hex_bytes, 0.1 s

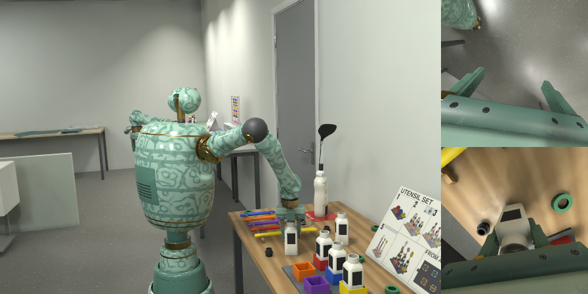R 253 621 1522, 1 100 0, 100 -1 -10, 49. L -530 405 2457, 0 100 0, -65 0 76, 110. Base. Camera 1502, -1 16 99, 100 5 0

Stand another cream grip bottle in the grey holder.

7D380B77F8037FF81CA3F800800800800800800000800800800
